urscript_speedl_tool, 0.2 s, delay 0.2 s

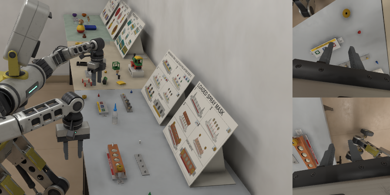R -208 742 1094, 0 100 0, -94 0 -33, 36. L -211 745 1798, 1 100 0, 44 0 90, 40. Base. Camera 864, 3 41 91, 100 -7 0

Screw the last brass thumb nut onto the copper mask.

speedl(in_tool([0.000, 0.000, 0.000, 0.00, 0.00, 0.00]), a=5) # right
rq_move(171) # right
speedl(in_tool([0.109, 0.009, 0.059, 0.04, -0.01, -0.75]), a=5) # left
rq_move(163) # left
set_base([0.000, 0.000, 0.00])
